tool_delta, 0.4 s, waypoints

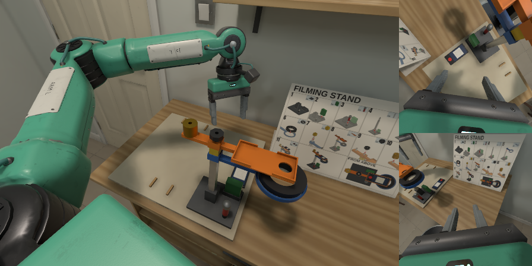R 459 327 73, -15 62 77, 98 1 18, 36. L 88 358 460, 7 98 -21, -95 0 -31, 85. Base. Head 34 42. Camera 600, 0 68 74, 100 0 0

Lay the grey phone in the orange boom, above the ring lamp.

R500500500 L506457570493484549500 B500500500
